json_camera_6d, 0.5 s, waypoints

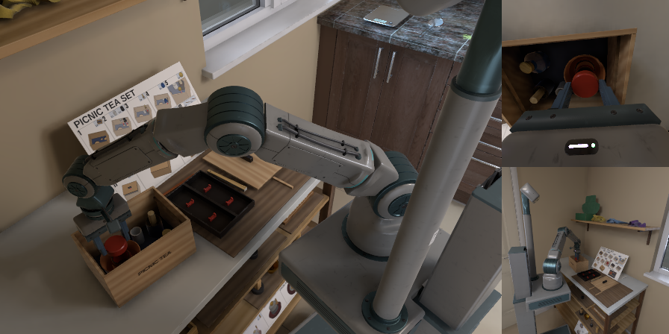R -330 182 959, 2 73 68, -73 48 -49, 51. Base. Camera 892, -3 -73 -68
{"arm": {"position": [-0.330, 0.182, 0.959], "rotation": [0.687, 0.484, -0.542, -0.726, 0.481, -0.491], "gripper": 0.051}, "base": [0.000, 0.000, 0.000]}

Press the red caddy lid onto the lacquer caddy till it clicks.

{"arm": {"position": [-0.329, 0.199, 0.975], "rotation": [0.686, 0.487, -0.541, -0.727, 0.477, -0.493], "gripper": 0.041}, "base": [0.000, 0.000, 0.000]}
